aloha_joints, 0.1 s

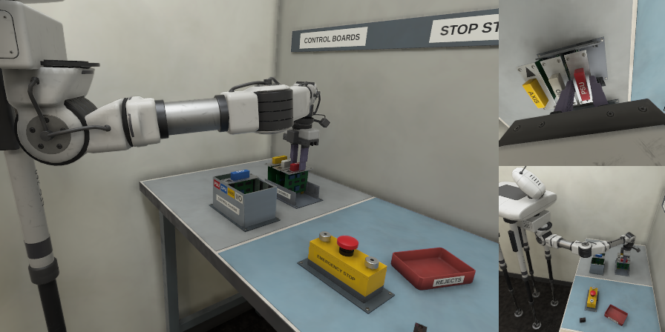R joints 8 95 -91 66 96 -91 40, 818 273 112, -1 1 -100, 31 -95 -1, 29. Torso joints 665. Base. Camera 383 -584 399, 29 91 -30, 96 -29 3
[0.141, 1.662, -1.594, 1.157, 1.674, -1.586, 0.697, 0.26, 0.665, 0.000, 0.000, 0.000]

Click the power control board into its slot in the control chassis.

[0.142, 1.661, -1.594, 1.158, 1.674, -1.586, 0.696, 0.00, 0.665, 0.000, 0.000, 0.000]
